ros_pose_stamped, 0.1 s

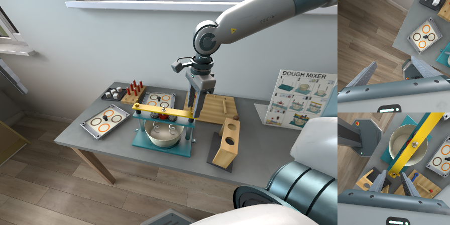R 441 -265 221, 0 0 -100, 99 -14 0, 55. L 679 387 312, 0 0 -100, 0 -100 0, 128. Base. Head -22 44. Camera 131 -30 568, 67 -27 -70, -37 -93 0
right_pose: {position: {x: 0.4412, y: -0.2648, z: 0.2212}, orientation: {x: -0.754, y: -0.657, z: 0.001, w: 0.002}}
right_gripper: {position: 0.0546}
left_pose: {position: {x: 0.6786, y: 0.3871, z: 0.3119}, orientation: {x: 1.000, y: 0.001, z: -0.001, w: 0.000}}
left_gripper: {position: 0.1280}
base: {forward: 0.0000, left: 0.0000, turn_left: 0.000}
head: {pan: -0.384, tilt: 0.767}

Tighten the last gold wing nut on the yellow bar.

right_pose: {position: {x: 0.4414, y: -0.2642, z: 0.2185}, orientation: {x: -0.753, y: -0.658, z: 0.001, w: 0.002}}
left_pose: {position: {x: 0.6786, y: 0.3870, z: 0.3118}, orientation: {x: 1.000, y: 0.001, z: -0.001, w: 0.000}}
head: {pan: -0.381, tilt: 0.767}
